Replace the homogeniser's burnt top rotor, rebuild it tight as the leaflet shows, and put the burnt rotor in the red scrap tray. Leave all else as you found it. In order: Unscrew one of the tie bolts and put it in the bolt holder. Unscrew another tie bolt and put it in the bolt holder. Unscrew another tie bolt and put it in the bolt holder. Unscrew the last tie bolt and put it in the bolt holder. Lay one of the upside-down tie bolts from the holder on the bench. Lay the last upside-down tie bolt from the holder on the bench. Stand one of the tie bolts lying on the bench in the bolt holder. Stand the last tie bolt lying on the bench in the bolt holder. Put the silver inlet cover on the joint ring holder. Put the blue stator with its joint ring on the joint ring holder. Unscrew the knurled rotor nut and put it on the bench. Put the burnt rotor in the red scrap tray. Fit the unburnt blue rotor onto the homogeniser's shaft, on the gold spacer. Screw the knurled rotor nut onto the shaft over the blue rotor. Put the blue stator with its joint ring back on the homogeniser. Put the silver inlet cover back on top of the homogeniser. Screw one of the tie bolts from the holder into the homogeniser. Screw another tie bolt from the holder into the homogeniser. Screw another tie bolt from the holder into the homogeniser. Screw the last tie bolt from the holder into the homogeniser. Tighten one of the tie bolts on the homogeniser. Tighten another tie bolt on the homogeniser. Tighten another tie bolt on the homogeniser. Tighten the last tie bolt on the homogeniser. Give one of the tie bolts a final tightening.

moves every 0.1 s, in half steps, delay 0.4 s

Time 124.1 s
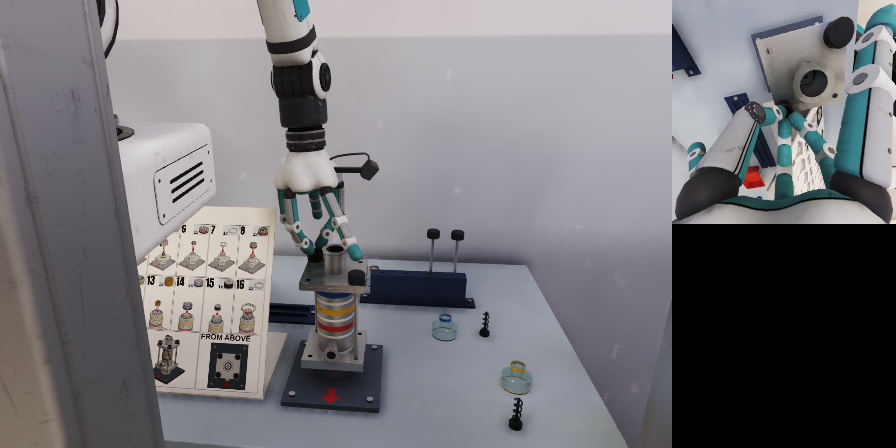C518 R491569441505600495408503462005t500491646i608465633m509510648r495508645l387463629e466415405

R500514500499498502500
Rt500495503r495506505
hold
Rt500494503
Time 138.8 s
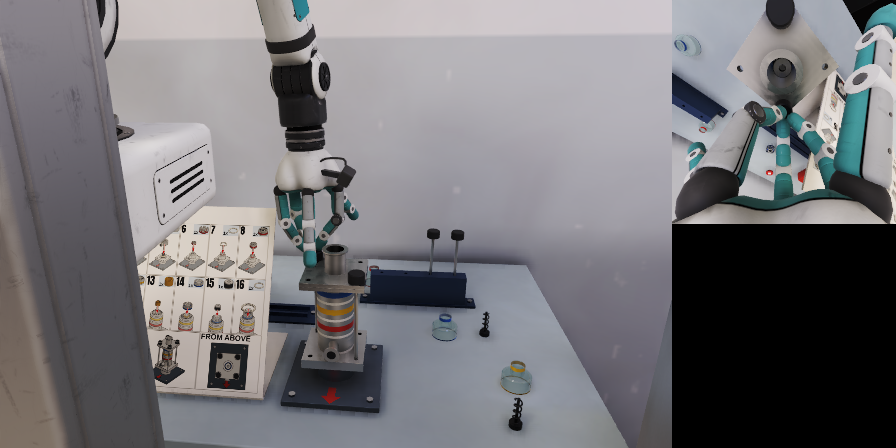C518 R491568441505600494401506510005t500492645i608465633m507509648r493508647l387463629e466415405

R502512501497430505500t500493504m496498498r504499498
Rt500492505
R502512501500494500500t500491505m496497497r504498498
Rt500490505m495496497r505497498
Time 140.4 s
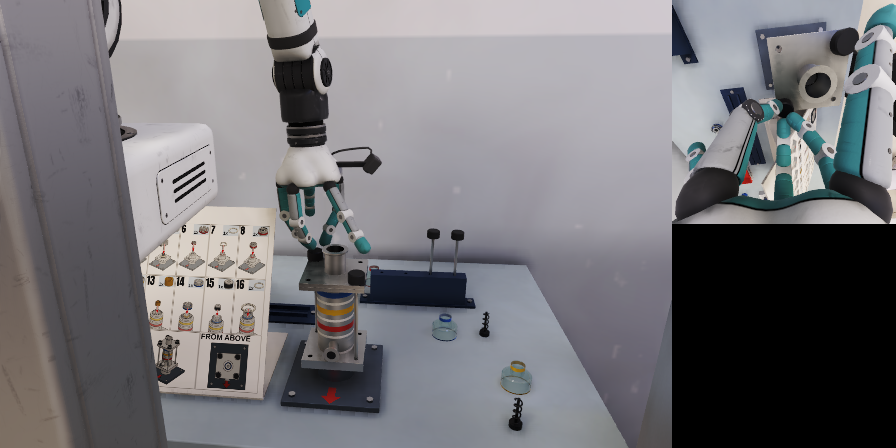C518 R491567441505600494402503478007t500487648i608465633m507508647r493508646l387463629e466414403

R499498497506604494500
R499498497506604494500
R502498496506606494500
R501500498506606494500
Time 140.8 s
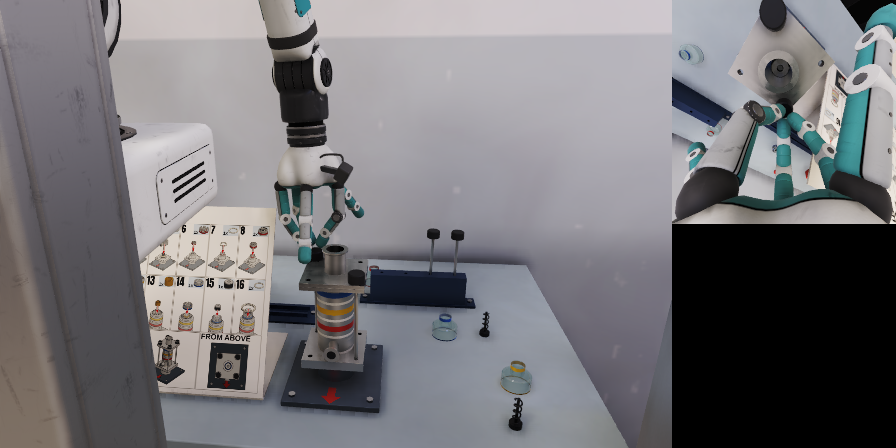C518 R491567441505600494416507554006t500489647i608465633m507509647r493509647l387463629e466414404

R501500498506606494500
R499500497506600494500
R499510497503566495500
R499520497501522498500
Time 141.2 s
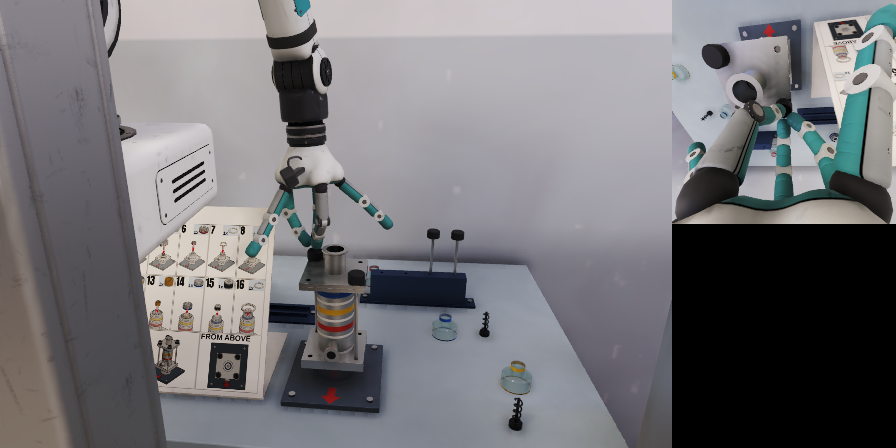C518 R491567441505600494478507597006t500489647i608465633m507509647r493509647l387463629e466414403

R501516498498466504500
R500514496496420507500
R499514497494398506500
R499514497494392506500r500501502
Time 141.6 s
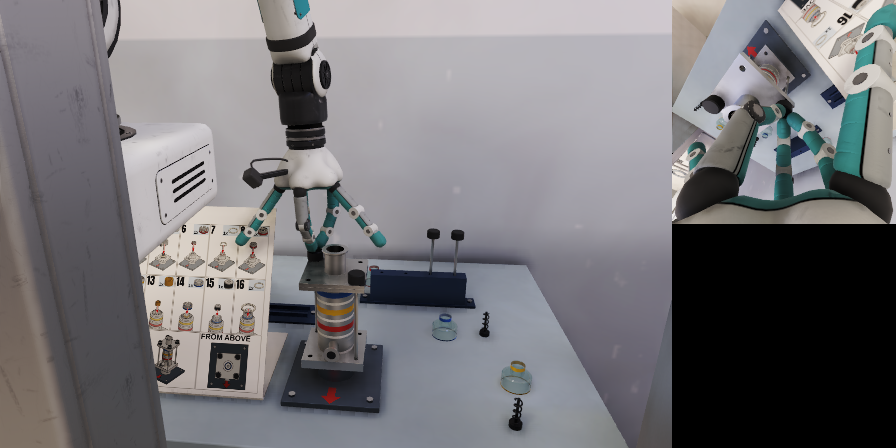C518 R491568441505600494526504596006t500489647i608465633m508509647r493508646l387463629e466415404

R502514496494390506500t500501500r500502502
R502514496494392508500
R502514496494392508500
R502514496494392506500t500501500r498503503
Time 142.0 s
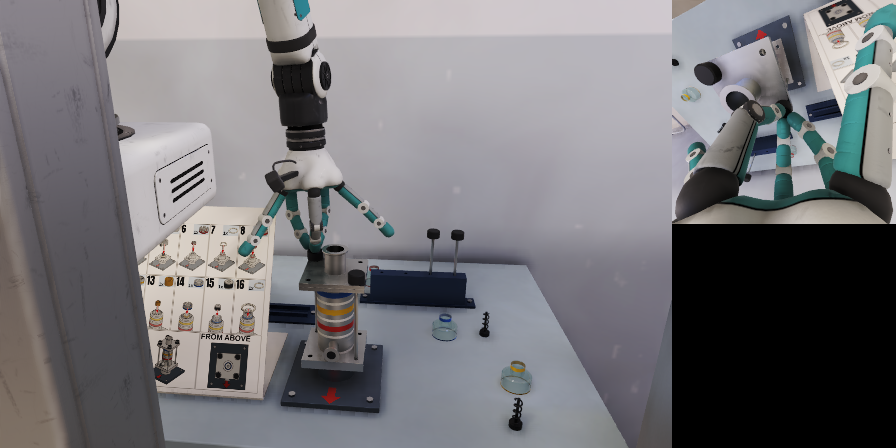C518 R491568441505600494462507592005t500489647i608465633m508508647r494507645l387463629e466415405

R501514498494392506500r498504503
R501514498494392508500r497504503
R501514498494392508500
R501514498494390508500r496504504
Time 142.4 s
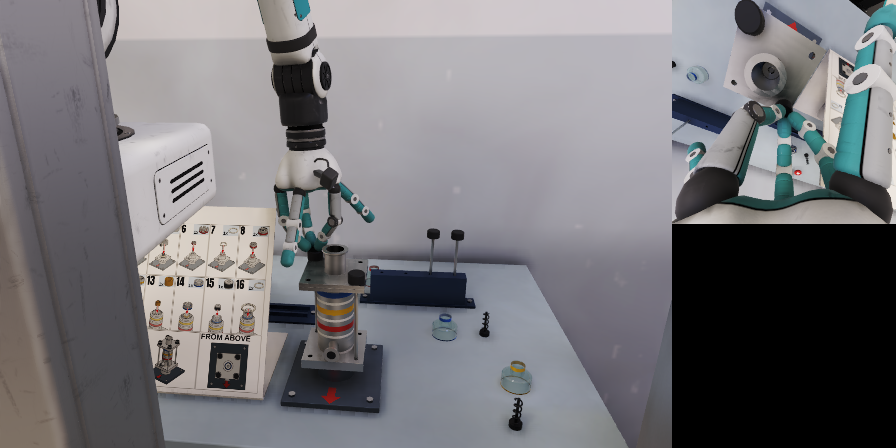C518 R491568441505600494408507538004t500490646i608465633m509509647r496507645l387463629e466415405

R500514500494390506500t500499501
R500516500494396506500r496504504
R500516500497432505500t500498501r495505504
R500516500498472504500t500497502
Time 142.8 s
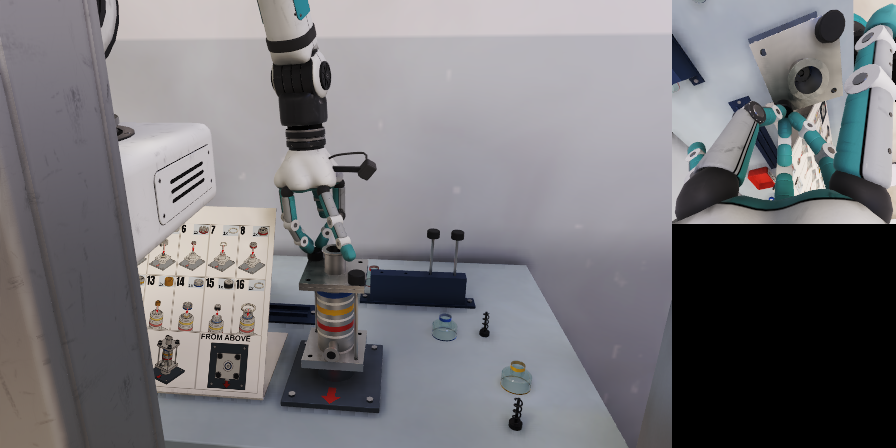C518 R491568441505600494408502461004t500491646i608465633m509509648r496508646l387463629e466415404

Rr494506504
Rt500496502m497499499
R500514500r493506505
R500504500t500495503
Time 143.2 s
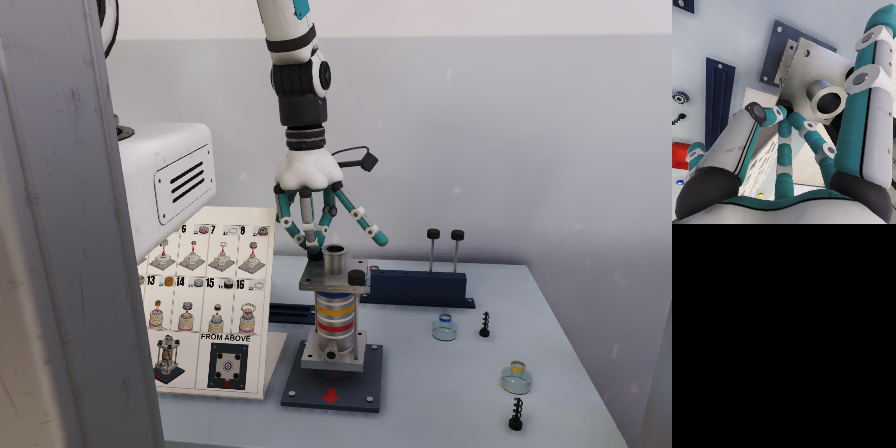C518 R491568441505600495437499422004t500492646i608465633m509510648r496507646l387463629e466415404

R500492500500504500500t500494503m496498498r492506505
R500492500501538498500m497499498
R499494497503578495500t500500499m498499499r497503501
R500498496506600494500t500503498r503498497
R500498496506606494500r505496497
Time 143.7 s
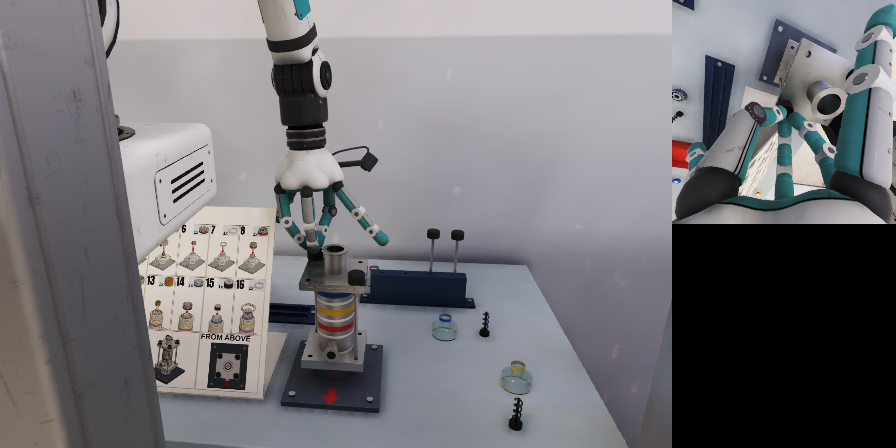C518 R491568441505600494437498422004t500491646i608465633m509510648r496507646l387463629e466415404

R501498498506606494500
R501498498506606494500
R501500498506606494500
R499500497504606493500
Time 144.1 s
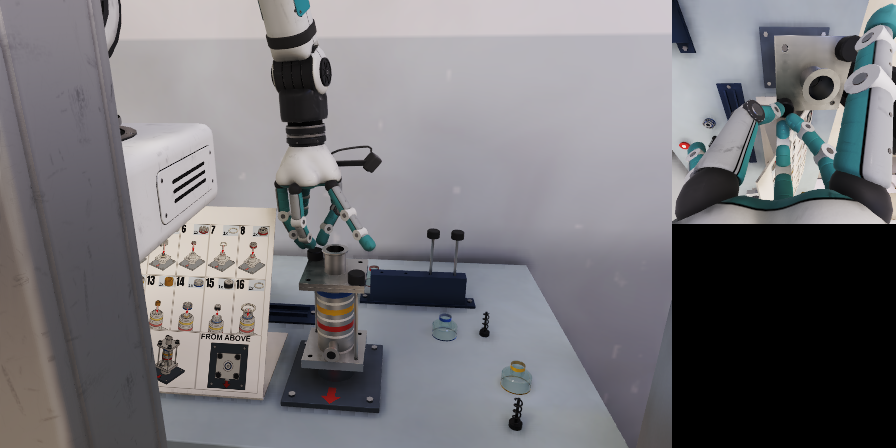C518 R491567441505600494409502460009t500488647i608465633m506508646r490512649l387463629e465414403

R499500497504606493500
R499498497506606494500
R501498498506604494500
R501498498506604494500
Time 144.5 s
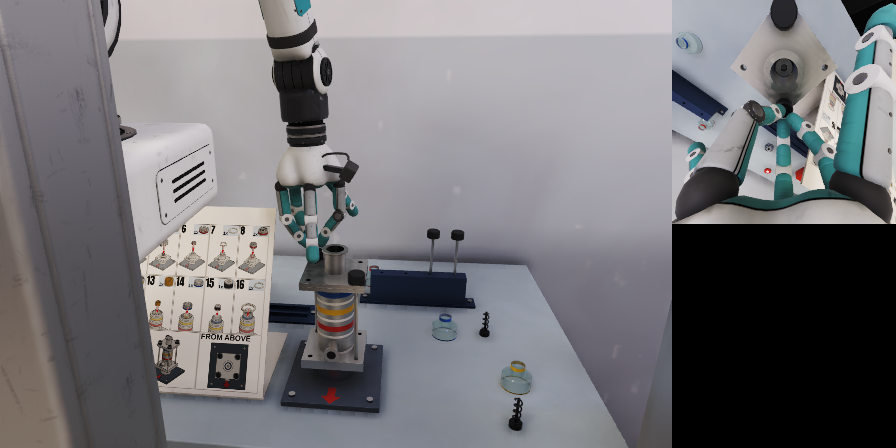C518 R491567441505600494411507545006t500489646i608465633m506508646r492509648l387463629e465414403

R501500498506606494500
R499502497506602494500
R499510497503566495500
R499518497501520498500
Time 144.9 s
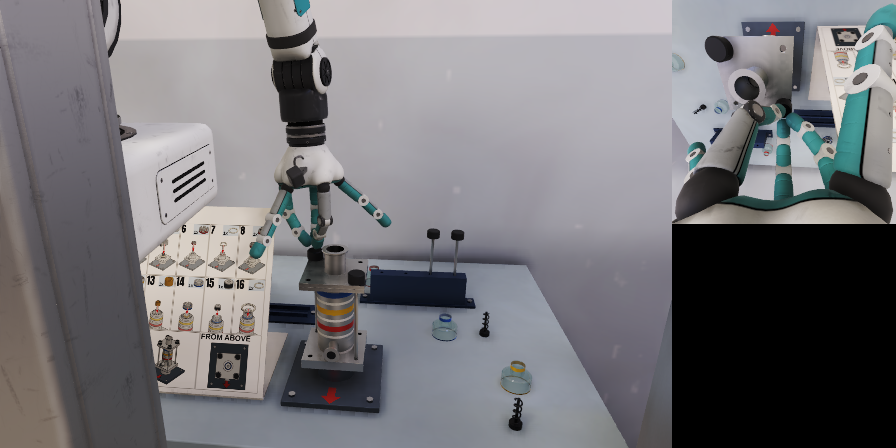C518 R491567441505600494460508591006t500489646i608465633m506508646r492509648l387463629e465414403

R501516498498466504500
R501514494496420507500m500502501r502500499
R501514494494398506500r503500499
R501512494494392506500m501503502r504500499
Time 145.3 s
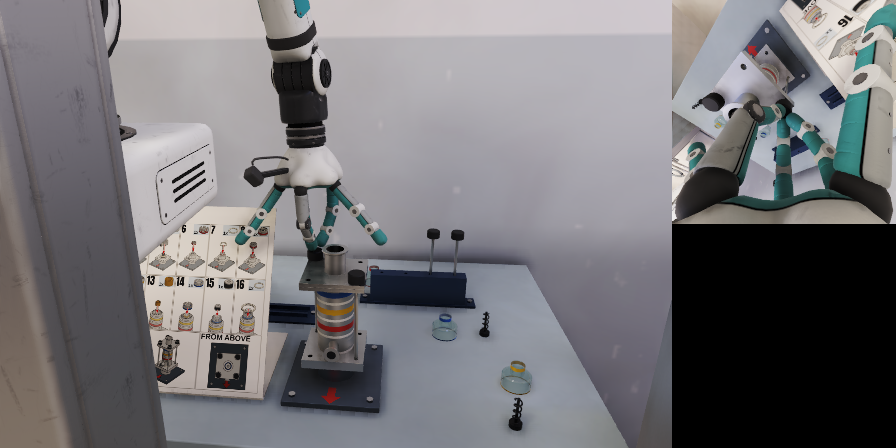C518 R491568442505600494527504596005t500489646i608465633m506507646r492509647l387463629e466415404

R501512494494392506500t500499501
R503512495494392506500m502504503r503500499
R503512495494392506500t500497502m503504504
R502512496494390508500m504505504
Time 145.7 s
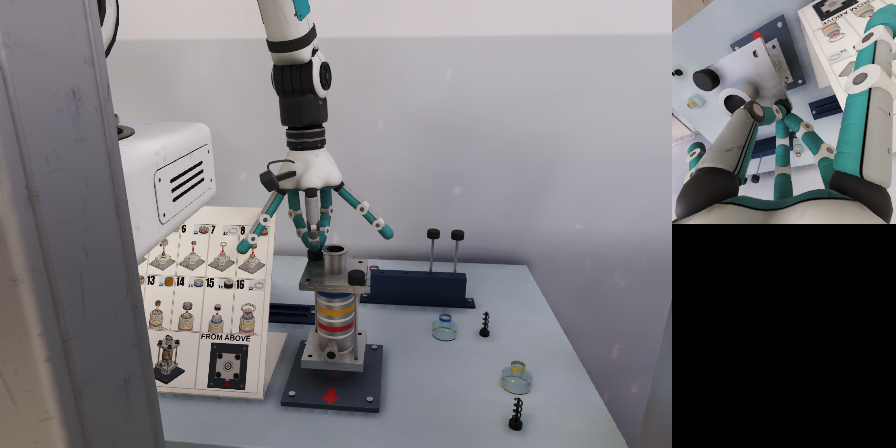C518 R491568442505600494471507596004t500491646i608465633m505507645r491508647l387463629e466415405

R504512497493390505500
R504512497494392506500t500496503m505506505
R503512499494392506500t500495503
R503512499494392506500m506506505
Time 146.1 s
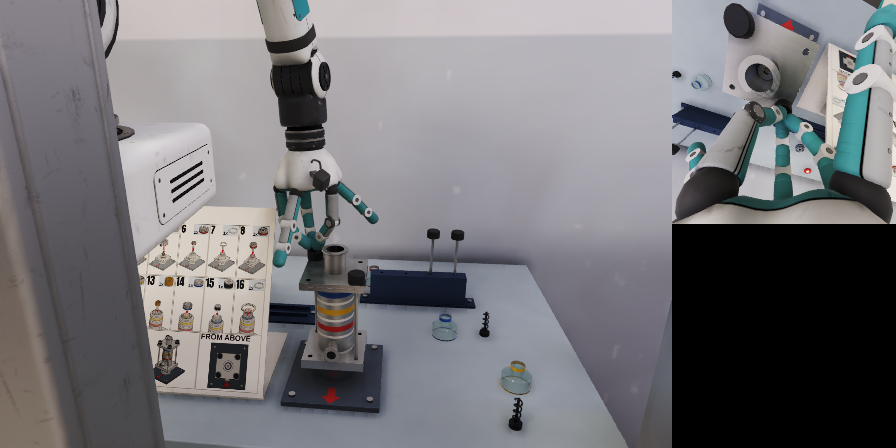C518 R491568441505600495412507547002t500492645i608465633m504506645r491508647l387463629e466415404

R503514499494392506500t500494503
R503514499494396506500t500493503
R502514501495430504500t500492504m507506505
R502514501499472502500
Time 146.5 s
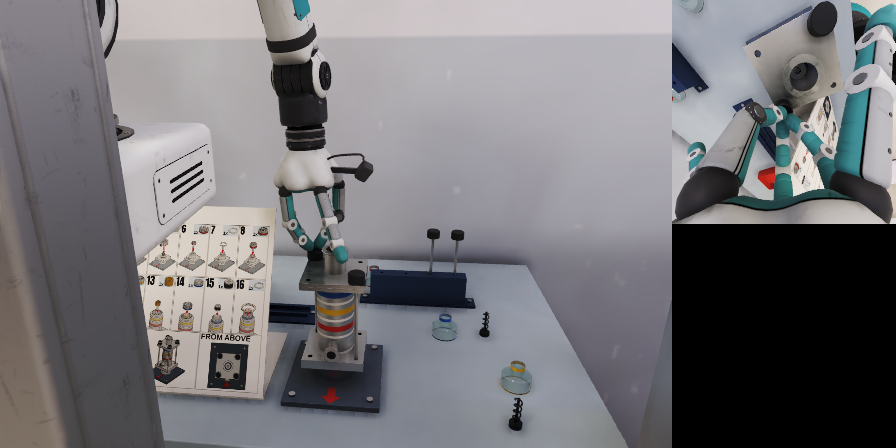C518 R491568441505600494404503471003t500492646i608465633m504507646r491509647l387463629e466415404

Rt500491505m508506505
Rt500490505m508507505
R502512501500498500500
R502502501t500489505m509507505
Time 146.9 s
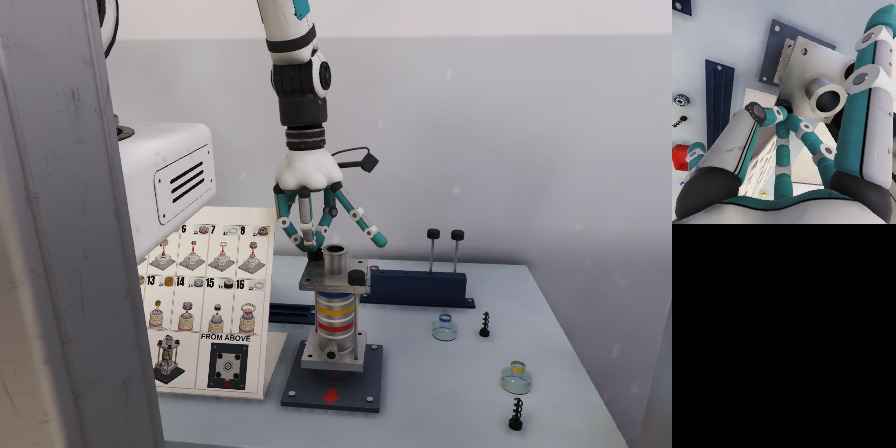C518 R491568441505600493437498422003t500493645i608465633m504508646r491509647l387463629e466415404

R502492501500502500500t500488505
R503490499501538498500
R501494498505578496500t500502499m498499499
R499496497506600494500t500507497m495495497
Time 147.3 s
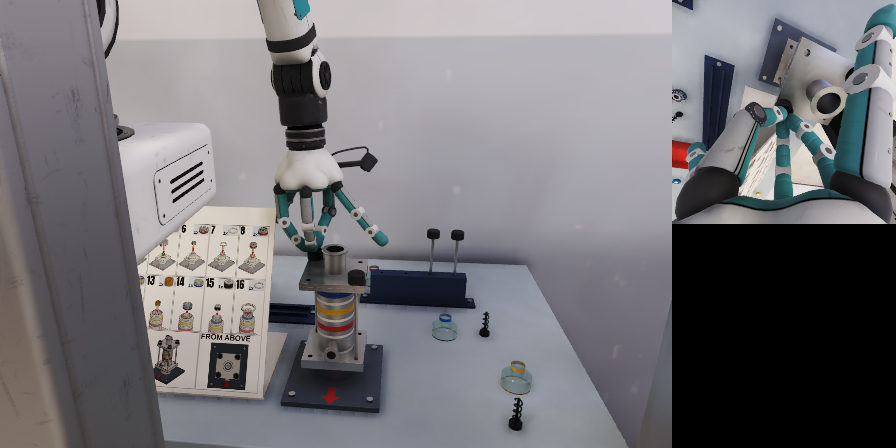C518 R491568441505600494437498422003t500493645i608465633m504508646r491509647l387463629e466415404

R500498496506606494500t500507497m494495496
R501498498506606494500
R501500498506606494500
R499500497504606493500
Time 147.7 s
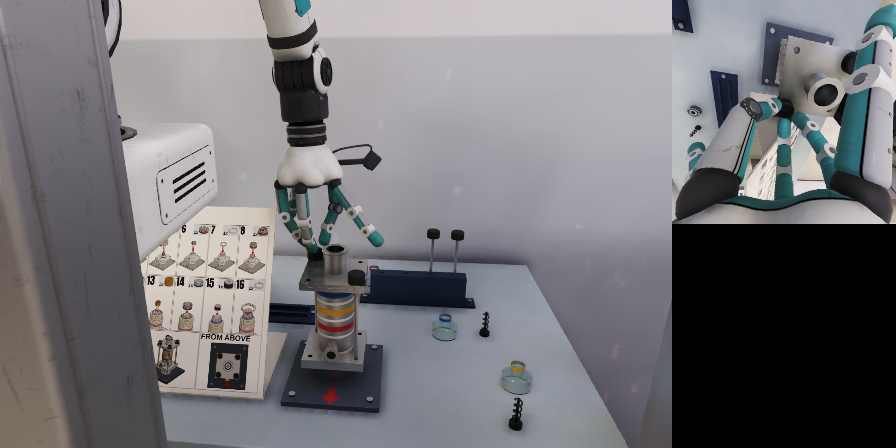C518 R491567441505600494413501451013t500484649i608465633m511513650r494508646l387463629e465414403

R499500497504606493500t500501500
R501498498506606494500
R501498498506606494500
R500498496506606494500
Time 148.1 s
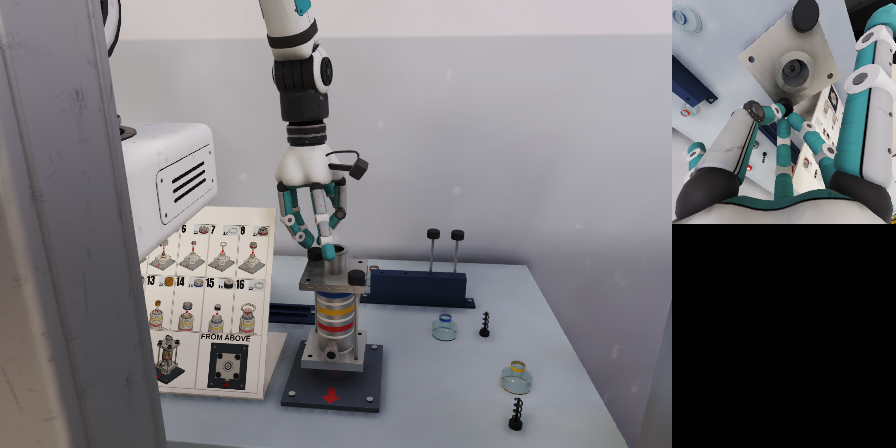C518 R491567441504600494402505517006t500489647i608465633m508509647r494508646l387463629e466414403

R499500497506604494500
R501500498506604494500
R501500498504602493500
R499510497502568496500
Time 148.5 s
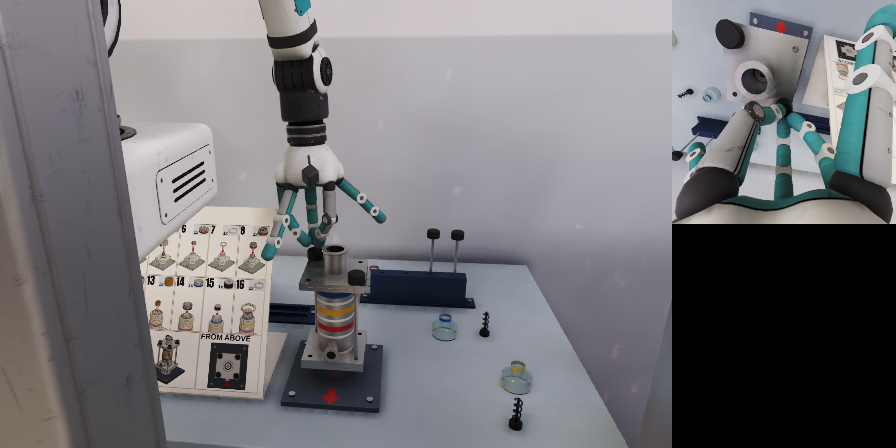C518 R491567441505600494451507587006t500490647i608465633m507509647r493508646l387463629e465414403

R499520497501522498500
R501516498499464502500
R501514498497418505500r500502501
R501514498496398507500
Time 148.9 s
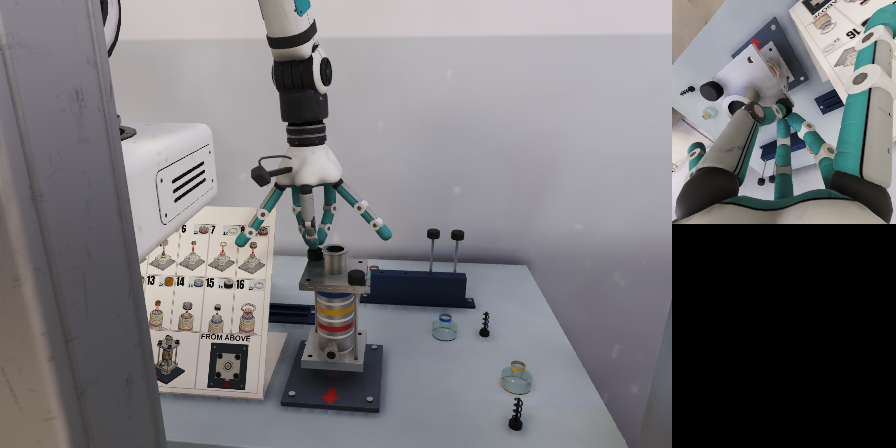C518 R491567441505600494523505597006t500490647i608465633m507509647r493508646l387463629e466415404

R501514498494392506500r500502502
R501514498494392506500r500503502
R501514498494392508500t500501499r499503503
R501514498494392508500t500502499r499504503
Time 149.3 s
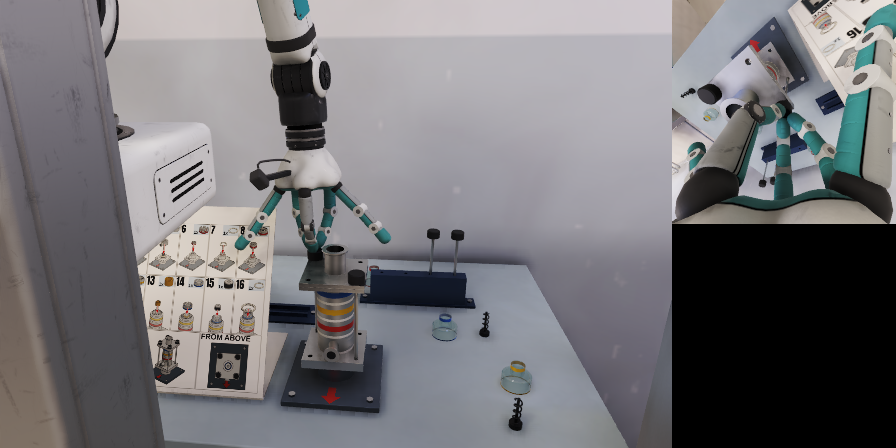C518 R491568441505600494490506599005t500489647i608465633m508509647r494507645l387463629e466415404

R501512498496392507500
R501512498496392507500t500503499r497505504
R501512498494392506500
R500512500494390508500r496506504
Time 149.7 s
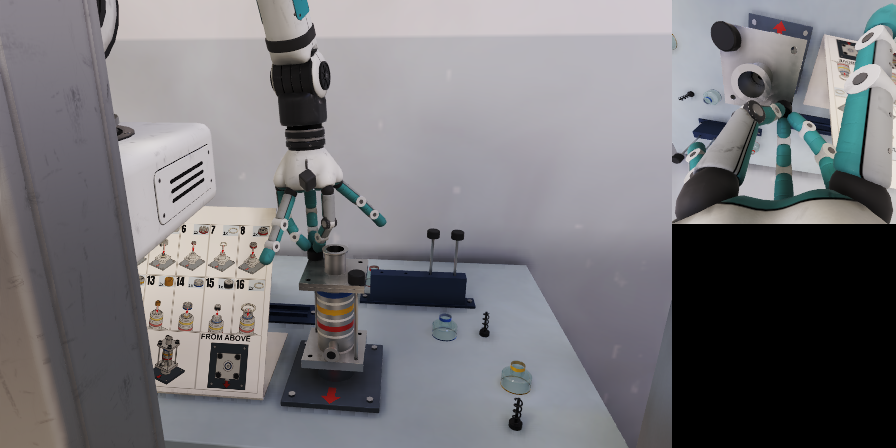C518 R491568441505600494423508563005t500488647i608465633m509509647r496506645l387463629e466415405

R500514500494390508500t500504498
R500514500494392506500r495507505
R500514500494396506500
R498512499497430505500r494508506
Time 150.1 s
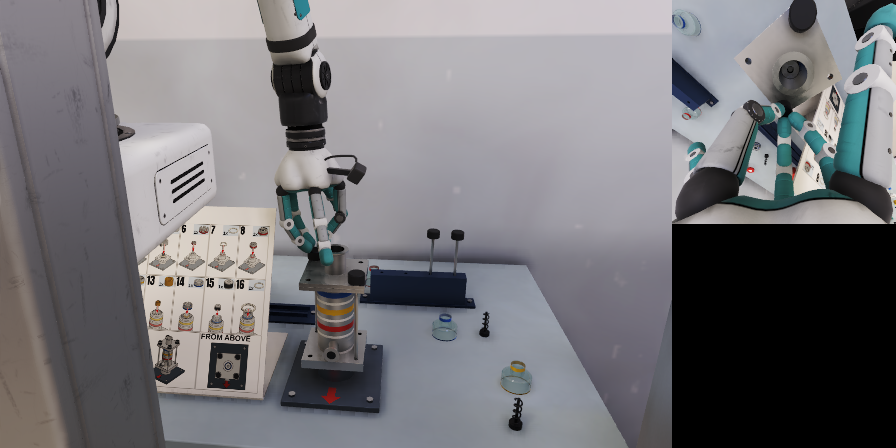C518 R491568441505600494401505490005t500488647i608465633m509509647r496506645l387463629e466415404

R499512497498472504500m498496499
Rt500503499m497495498r493509506
Rr492510506
Rt500502499m498495497r491512506
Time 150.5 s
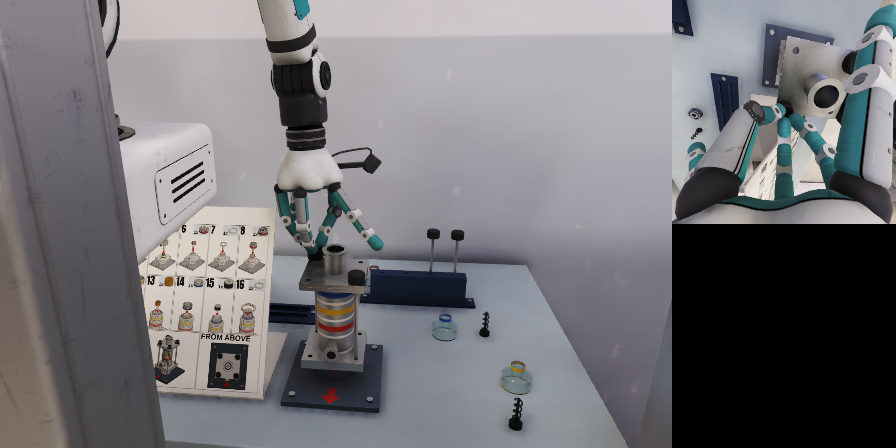C518 R491568441505600494434499425005t500489646i608465633m508512648r496506645l387463629e466415404

R499504497502502501500t500497499m500498497r488515506
R499492497504506505500t500492499m502501497r485520506
R500478496506508506500t500487499m505505496r482524505
R501468494508510506500t500487500m508511500r489515500
R501470494507516504500t500492501m506509502r499501497
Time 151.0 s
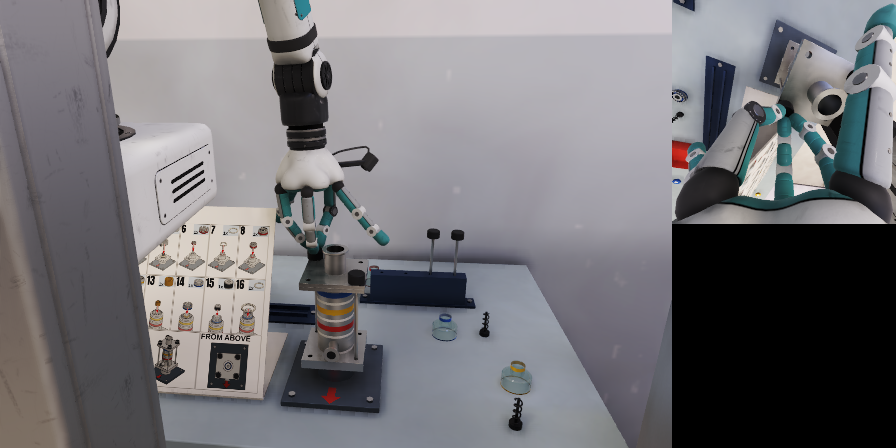C518 R491568441505600494437499422005t500490646i608465633m508512648r496506645l387463629e466415404

R502480496505520503500r504495497
R501500498502518501500t500499501r504494498
R501518498500512500500
R498532499
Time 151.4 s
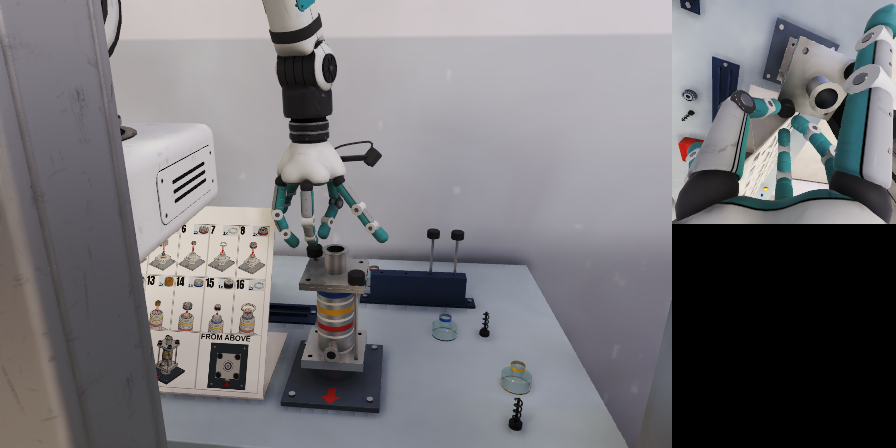C518 R491563441501600499432500427037t500476645i608465633m513517645r480528649l387463629e465411399

R498538499
R501534498
R501524498
R501512498
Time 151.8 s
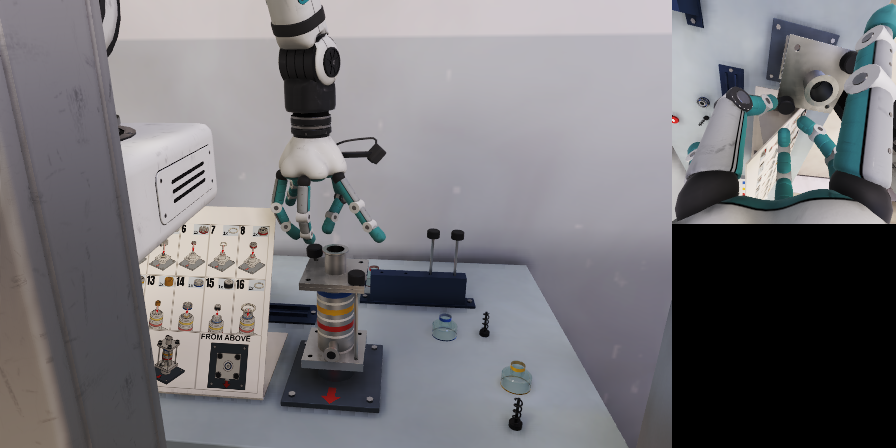C518 R491565441500600500424500435036t500474647i608465633m515520646r484522647l387463629e467413400

hold
R499500497
hold
hold
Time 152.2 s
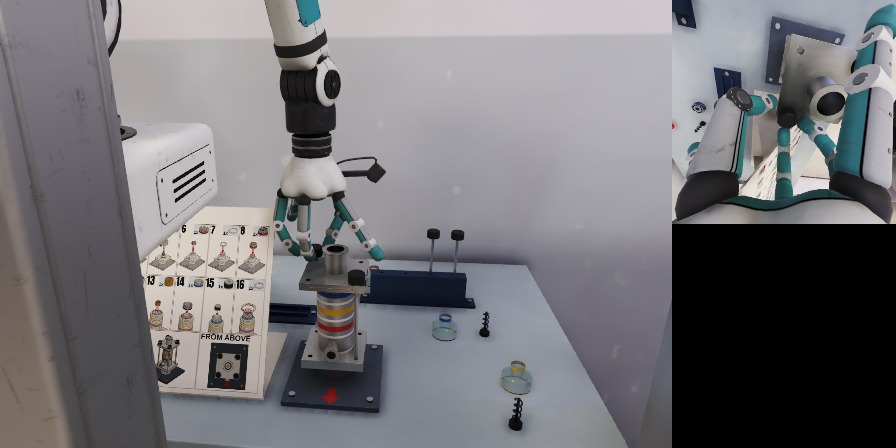C518 R491571441500600500424500435036t500474647i608465633m515520646r484522647l387463629e469416404

hold
hold
R502500496
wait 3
Rt500503500m499498500r502497500
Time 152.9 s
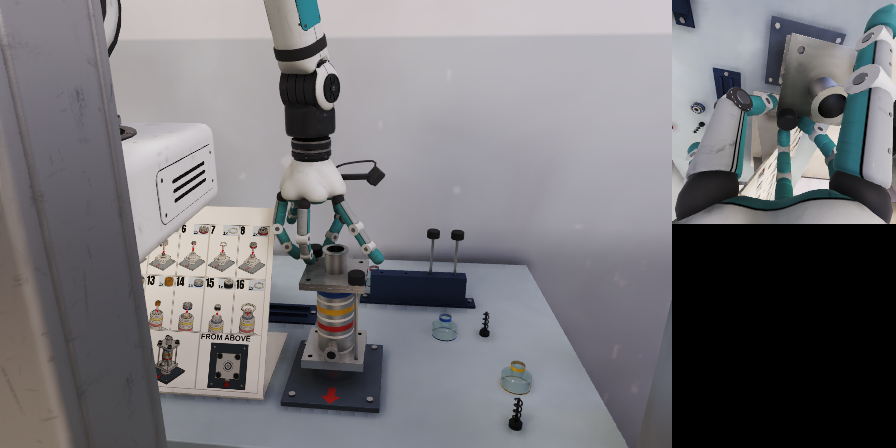C518 R491572441500600500424500435036t500474647i608465633m515520646r484522647l387463629e469416405

R501498498t500505500m497497500r504495500
Rt500505500m497497500r503496500
Rt500505500m497496500r503496500
Rt500505500m498496500r503496500
Rm497496500
Rt500505497m497496497r503496497l502500502
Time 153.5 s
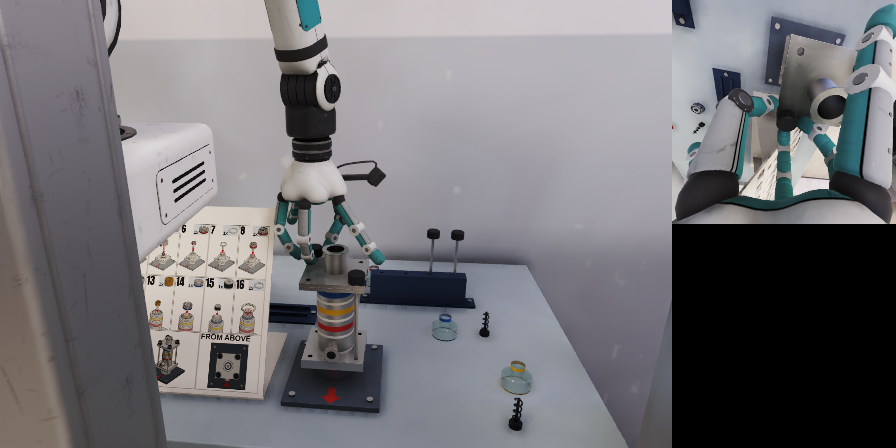C518 R491572441500600500424500435031t500477647i608465633m514519646r486519647l387463629e469416405

Rt500511493i501499499m494492494r506492494l506502505
R499490497t500513492i497501502m493490493r507490493
R499468497t500514491i495501504m493490493r507490493l506502505
R499440497i495502504m493489493l506502505
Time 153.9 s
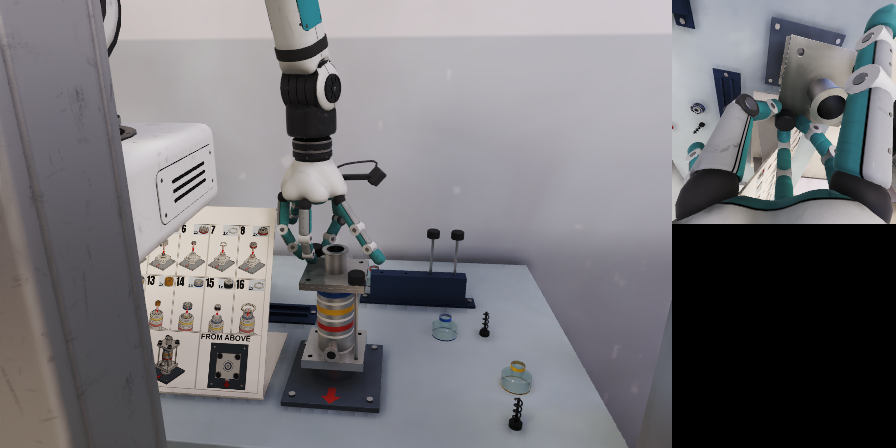C518 R492572441500600500424500435023t500482647i608465633m512516647r489516647l387463629e469416405

R501412498i497501502r508490493l506502505
R501396498t500517490m491488492r509489492l506502504
R499390497t500520487m490486490r510487490l506502504
R501394498499502502500t500522486i501500499m489484489r512485489l507502504
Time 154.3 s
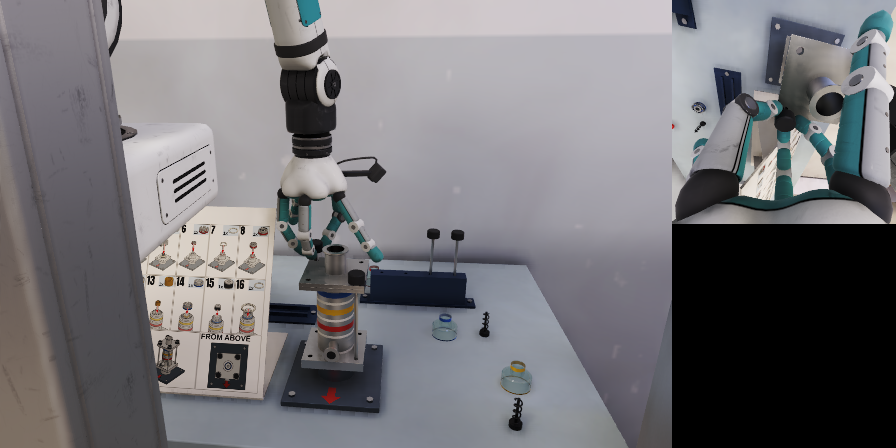C518 R491569441500600500424500435020t500483646i604466637m511515646r489514646l393465634e468415403

R502400501t500523485m488483488l507502504
R508420506500510500500r512485489l506502503
R517452516500524500500l505502503
R523482526499534502500l504502502
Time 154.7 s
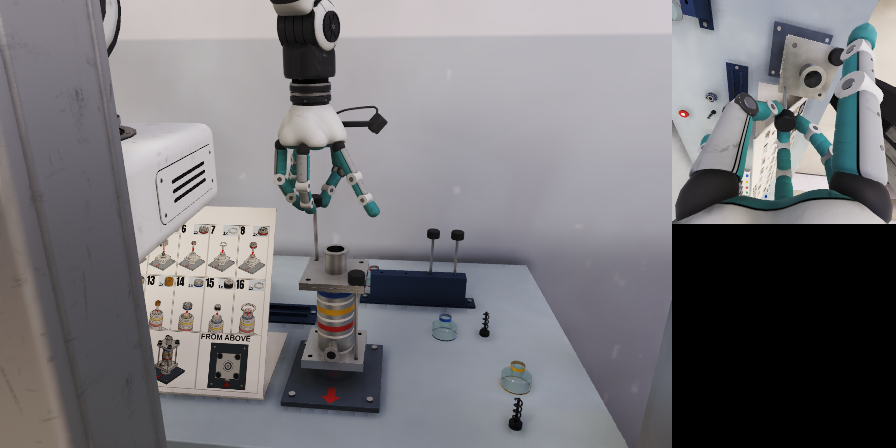C518 R491546441501600500424501435019t500483645i597468642m511515645r490514645l401468640e457403384

R528502533499540502500t500520487m490484490r511486490l504501502
R536514542500554500500t500522485m489483488r512485488
R549526556500576500500l501500500
R562534570500592500500
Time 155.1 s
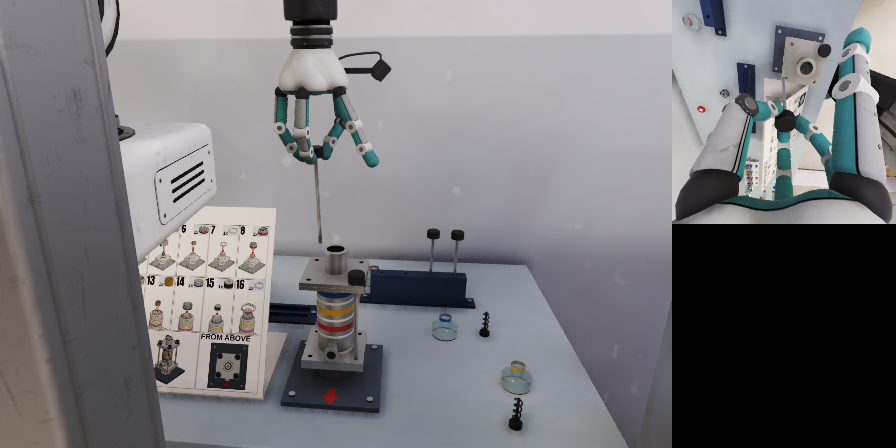C518 R493532443501600501418501442019t500483645i595469643m510515645r490514645l408470644e453401379

R568538580500604500500
R571538584501608498500
R571538584501610498500
R569538583501610498500
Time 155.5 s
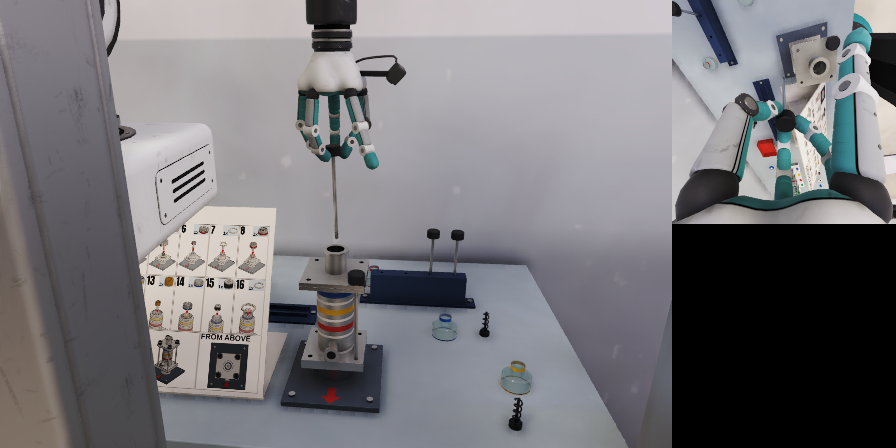C518 R501535452500600500402500480019t500484645i595469643m511515645r490514645l411471645e460405388

R569540583503612499500
R568540580503608499500
R566536576501602498500
R555540563501586498500
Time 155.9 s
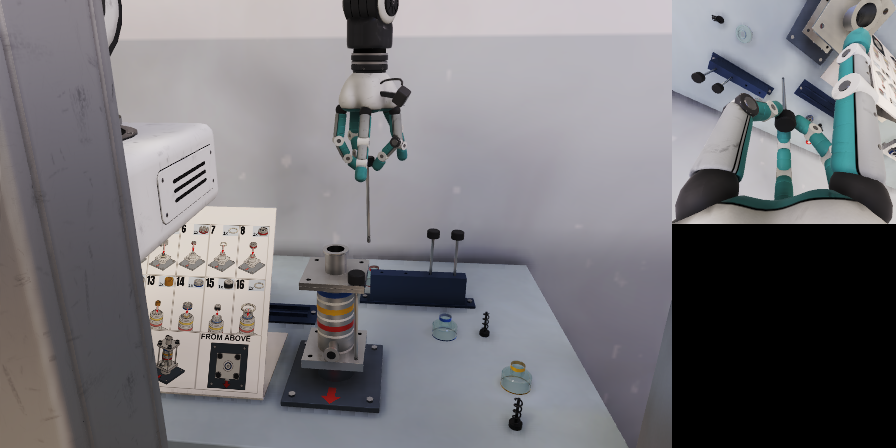C518 R517544472499600499423500563019t500484645i595469643m511515645r490514645l411471645e474421408

R538550543501560498500
R521556525503536499500
R508550511503516499500
R500536500
